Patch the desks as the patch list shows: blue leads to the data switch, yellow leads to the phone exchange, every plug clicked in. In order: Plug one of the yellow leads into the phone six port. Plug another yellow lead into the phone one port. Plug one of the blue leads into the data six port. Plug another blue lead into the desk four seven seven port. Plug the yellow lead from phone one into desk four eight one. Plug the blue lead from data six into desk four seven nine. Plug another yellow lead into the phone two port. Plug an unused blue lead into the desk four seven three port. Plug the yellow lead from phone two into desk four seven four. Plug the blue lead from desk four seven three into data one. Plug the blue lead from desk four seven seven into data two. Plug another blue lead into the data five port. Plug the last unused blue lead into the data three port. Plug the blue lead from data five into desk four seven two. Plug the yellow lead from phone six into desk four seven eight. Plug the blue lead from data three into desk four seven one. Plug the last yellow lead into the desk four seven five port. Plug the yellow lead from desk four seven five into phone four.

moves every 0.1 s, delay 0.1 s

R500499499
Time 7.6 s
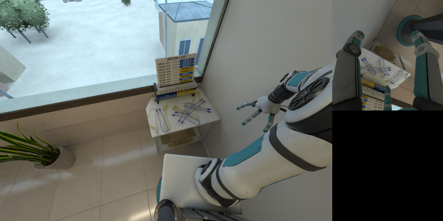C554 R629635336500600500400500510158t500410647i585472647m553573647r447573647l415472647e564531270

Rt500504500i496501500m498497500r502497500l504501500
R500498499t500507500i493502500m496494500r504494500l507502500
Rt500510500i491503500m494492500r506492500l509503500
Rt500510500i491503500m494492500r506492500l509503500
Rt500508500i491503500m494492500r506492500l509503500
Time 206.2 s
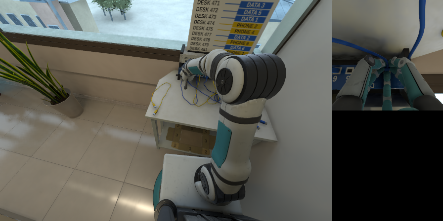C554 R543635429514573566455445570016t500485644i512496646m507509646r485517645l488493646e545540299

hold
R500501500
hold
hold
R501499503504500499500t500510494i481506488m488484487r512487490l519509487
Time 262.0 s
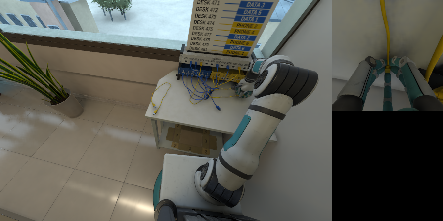C554 R642650393522597505564482574022t500485646i514495647m508511647r483523647l486495647e580552308

Rt500504499i495502497m496495496r503495498l506502497
Rt500511496i487504492m491488491r509488494l514505491
Rt500516492i480506487m486481486r513482490l521507485
R499502499t500515491i479506486m486481485r514481489l521507485
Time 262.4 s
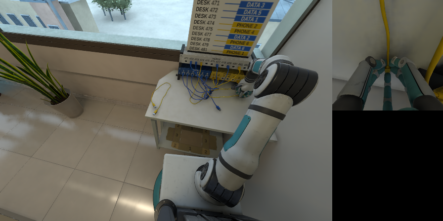C554 R642650393522597505564481574018t500487646i513496646m508510646r485521645l488495647e580552308

R499501499
R499498498
R499495498
R500491499
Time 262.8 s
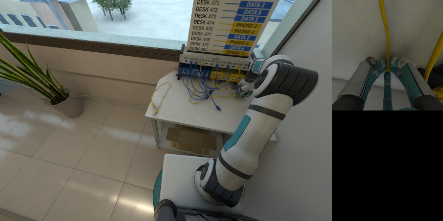C554 R642649393522597505564482574017t500488645i512497645m508510646r485520645l488495646e580551308

R500487499
R500484499
R500483499
R500486499
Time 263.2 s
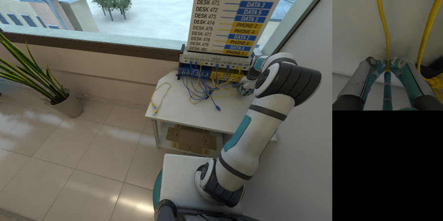C554 R642643393522597505564482574017t500488645i512497645m508510646r485520646l488495646e579550306

hold
hold
hold
hold
R499494495
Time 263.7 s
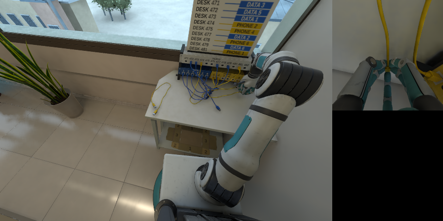C554 R642642393522598505564482574017t500488645i512497645m508510646r485520646l488495646e579550306

R498488489501501500500
R495478482502501499500
R491469478502501499500
R484462478503500498500
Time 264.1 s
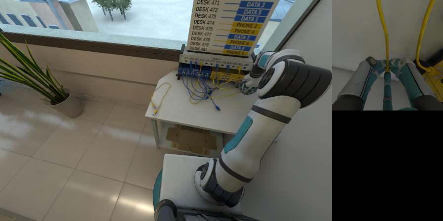C554 R640635388523597507565480573017t500488645i512497645m508510646r485520646l488495646e575543298

R478459481504498498500
R472458484504496498500
R469461488505494498500
R464468496507486497500
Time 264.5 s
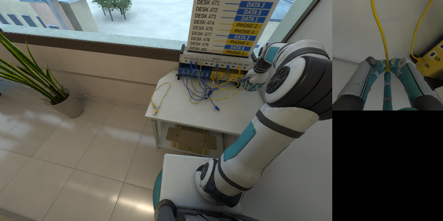C554 R632620381525596512562474574017t500488645i512497645m508510646r485520646l488495646e568536287

R458475503508477496500
R455483509509470494500
R454489514510467493500
R455492517510466491500
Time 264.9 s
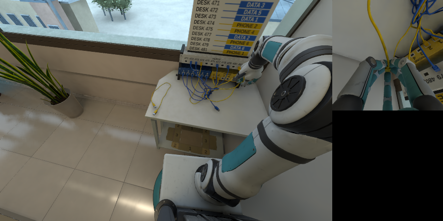C554 R615609383525592531535462586017t500488645i512497645m508510646r485520646l488495646e558531273

R458491521511467489500
R467492529511469488500
R477495537511473487500
R490505539508479488500
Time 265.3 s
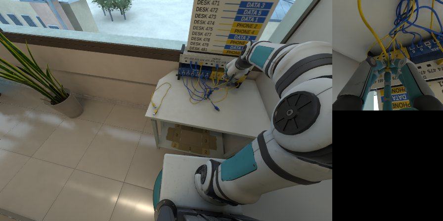C554 R596605396517580557480446582017t500488645i512497645m508510646r485520646l488495646e554529267

R499515536505485490500
R504516526502491494500
R504511514501495497500
R503505506t500511493i483504489m487484487r510486491l517506488
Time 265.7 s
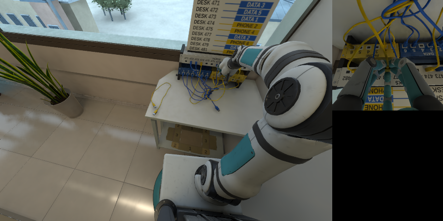C554 R594610409514575565457446572017t500488645i512497645m508510646r485520646l488495646e557531276

R502502501501499499500t500509495i487503492m489487490r508489493l514505490
R501500500
hold
hold
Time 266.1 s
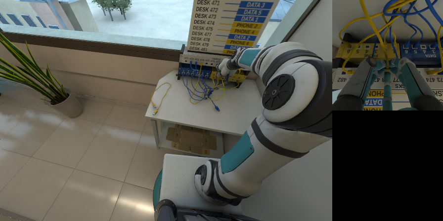C554 R595611410514574566455445571017t500488645i512497645m508510646r485520646l488495646e557531277

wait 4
R501499498
hold
R501499499
hold
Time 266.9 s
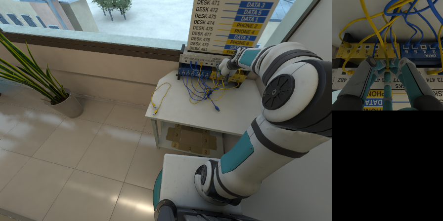C554 R595611410514574566455445571017t500488645i512497645m508510646r485520646l488495646e557531277

hold
R503498503
R505497507501500500500
R505498508
R503498508
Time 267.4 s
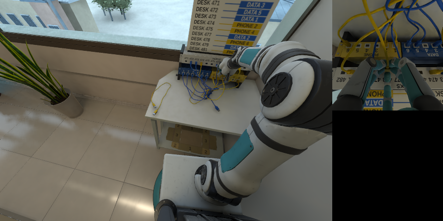C554 R597611413514573566455445571017t500488645i512497645m508510646r485520646l488495646e558532279

R502498507
R502499507
R502499507502500500500
R502499506504500499500
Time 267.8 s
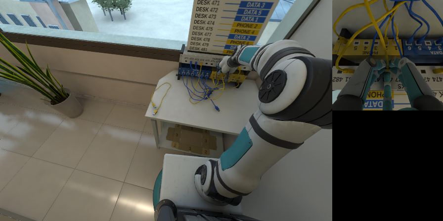C554 R597611416514573566455445571017t500487645i512497645m508509646r485520645l488495646e559533282

R502499505505500499500t500511493i484505490m488485488r509487492l516507489
R502498505505500499500t500513493i482506489m487484487r510486492l518507488
Rt500514491i480507487m485482485r512484490l520508486
R502498504
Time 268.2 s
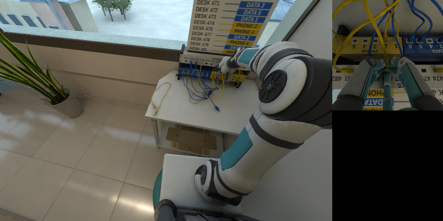C554 R597610417515569570455441567016t500487646i512496645m508508646r486519645l488494646e559533282

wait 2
R502495503502500499500t500513493i483506489m487485488r510487491l518508488
R501492502503500499500t500511494i485506490m488487489r509489492l516507489
R501489502i486505491m489488490r508490493l515507490
R501489501t500510495i487505492m489488491r507491494l514507491
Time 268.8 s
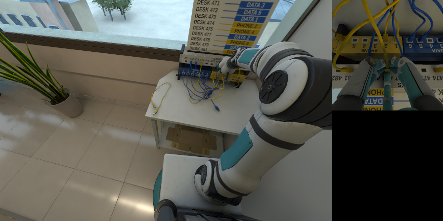C554 R597609417515568572454441566012t500487645i511496645m508509646r489515642l488495646e558532281

R502493503t500508496i488504493m490488491r501498499l514506491
R502494506i489504494r500499500l513505492
R503495510m490488491
R504496513
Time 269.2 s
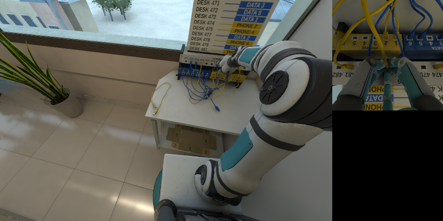C554 R598608417515568571454441567010t500488645i511496645m508509646r492512641l488495646e558533281

R504496513
R504495511t500508496i489505494m490490492r500501501
R504495511l512506493
R504495511
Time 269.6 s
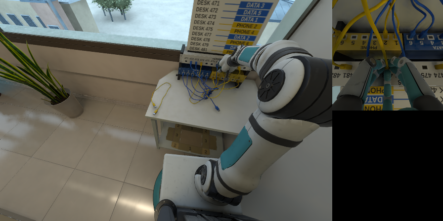C554 R598608420515569571454441567011t500487646i512495645m508508646r491512641l488494646e559533284

hold
hold
R501498505t500507496i491504495m492492493l510506493
R499501500t500501499i498502498m497499497r498502502l503503497
R499502498t500494500i506499500m502506499r497504504l495501499
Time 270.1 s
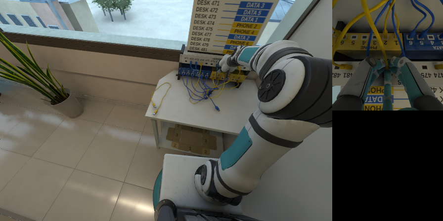C554 R598608419516568571454441567011t500487645i511495645m508509646r491513642l488494646e559533283

R499500497t500492502i509498502m504508501r496504505l493499501
R498495491501500500500t500492502i510498503m506509502r497504504l492499501
R496489483501501501500t500496501i505499502m507508502r499502502l493498501
R494482471501506506500t500499500m506506501l497499500
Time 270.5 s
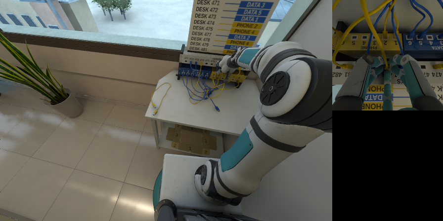C554 R597608416516567572454440566026t500479647i520494647m511516646r487518647l480494647e558532280

R492478461501512513500t500499500i501500500m502502500
R491483457499520521500t500496500i504499500m502502500r498503500l497499500
R492493459496526527500t500495500i505498500m501502500r497504499l496499500
R493505464493529528500m501502500
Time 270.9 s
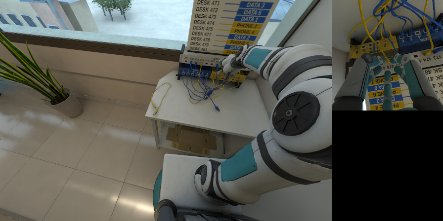C554 R593601398515572567492433574034t500475647i523493647m515521647r486520647l476492647e552529263

R494514469491530527500l498499500
R495521474490531525500
R496523478489532523500
R496523479488534521500
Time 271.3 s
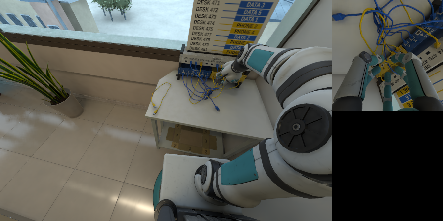C554 R590608387513584553543447573038t500473647i525492647m516522647r484522646l475492647e552529260

R496523479488535519500
R496524479487536516500
R497524479486536513500
R496525478486537511500
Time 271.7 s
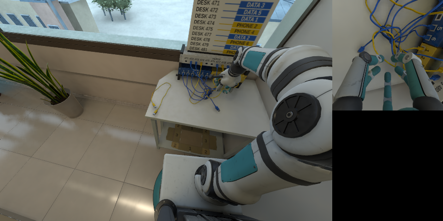C554 R588618378511595529586476546038t500473647i525492647m516522647r484522646l475492647e553529265

R496527478485537508500
R496528479485534504500
R497527483486529502500
R498521489489520501500
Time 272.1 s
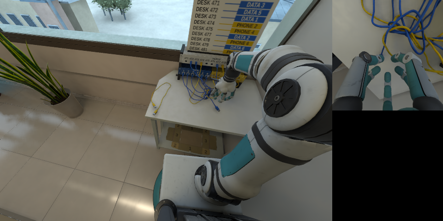C554 R586631368510599503599490500038t500473647i525492647m516522647r484522646l475492647e555531274

R499515494493512500500
R500508497496506500500
R500503498
R500500499500501500500
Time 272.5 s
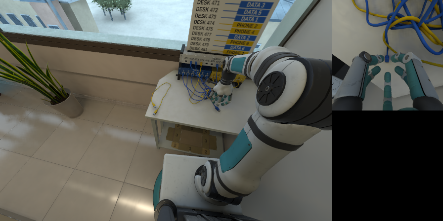C554 R586636365509599491598489484038t500473647i525492647m516522647r484522646l475492647e557532281

hold
hold
R501500499
hold
hold
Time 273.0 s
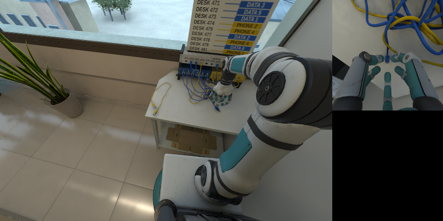C554 R586637365509599491598489484038t500473647i525491647m516522647r484522646l475492647e557532281

hold
R500509499498501498500
R500520498495501496500
R500524498495501495500
R501522499496501496500
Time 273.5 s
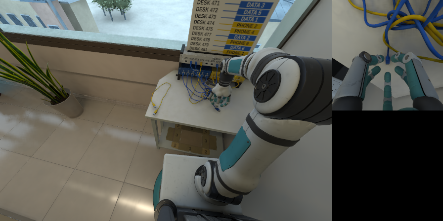C554 R586641365512598488598486483038t500473647i526491647m516522647r484522646l475492647e557533284

R501517498
R501513498
R500509499
R500506499
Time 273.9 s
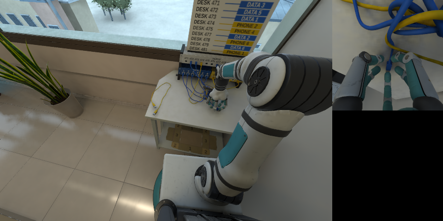C554 R586649365515597484597482483038t500473647i526491647m516522647r484522646l475492647e558535289

hold
Rt500502501i497500500m498497500l503501500
Rt500503501i496501500m497496500r499500500l505502500
Rt500503501i496501500m497496500
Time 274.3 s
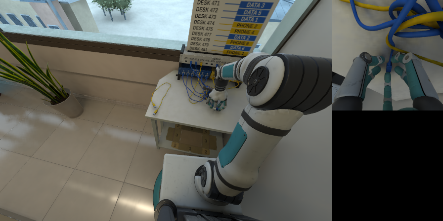C554 R586649365515598485597482483034t500478646i523493646m514520647r484523646l477492647e558536290

Rt500504501i496501501m497495500r499501501l505502500
Rt500504501i496501501m497495500l505502500
Rt500504501i496501501m497495500l505502500
Rt500504500i495501500m496495500l505502500
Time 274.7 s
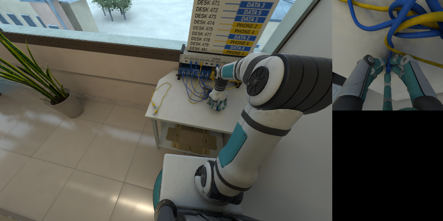C554 R586649365516598484597482483027t500483646i519495647m511515647r483523646l482494647e558536290

Rt500505500i495501500m496495500l506502500
Rt500505500i500499500l506501500
Rt500499500m500499499l506502500
Rl506502499
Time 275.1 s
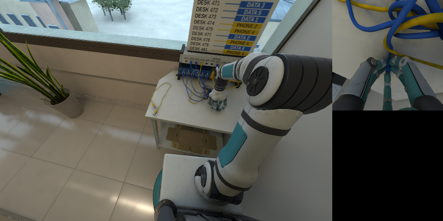C554 R586649365516598484597482483023t500487647i517496647m509513648r482524647l487496648e558536290

Rt500507497i490502496m493490494r506493497l509503495
Rt500514493i482505490m487483488r510486492l516505488
Rt500518490i476507485m483478483r514480488l522508483
Rr513482489
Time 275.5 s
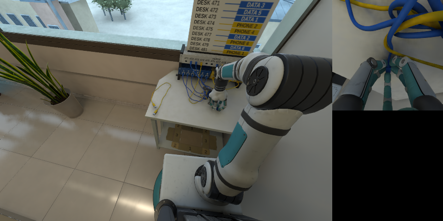C554 R586650365516597484597481483019t500488646i515497646m509511647r484521645l489496647e558536290

R501501499r512483490
R500498499
R500495499
R501491499
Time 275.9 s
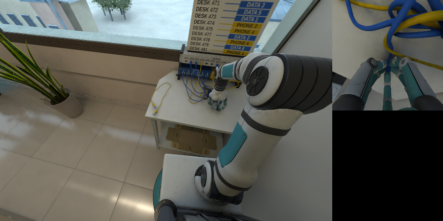C554 R586649365516597484597482483018t500489646i514498646m509511647r484521645l490497647e558536290

R501487499
R500485499
R500484499
R501487499
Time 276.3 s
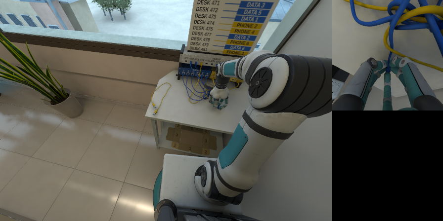C554 R586644365515598484597482483018t500489646i514498646m509511647r484521645l490497647e557535288

R501493499
hold
hold
R500494494501500500500
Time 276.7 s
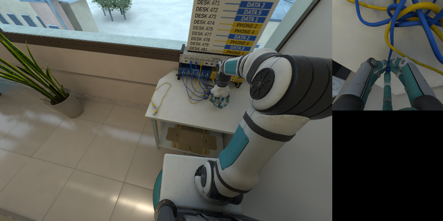C554 R586642365515598484597482483018t500489646i514498646m509511647r484521645l490497647e557534286

R498488488502498499500
R492478482505492499500
R484471480507484499500
R473466484508476498500
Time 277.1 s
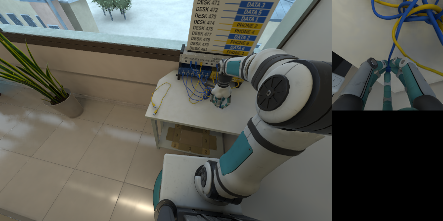C554 R584635360518598491598482490018t500489646i514498646m509511647r484521645l490497647e555531278

R464465491509471496500
R459468499510467496500
R459471506509464495500
R459475515508463494500
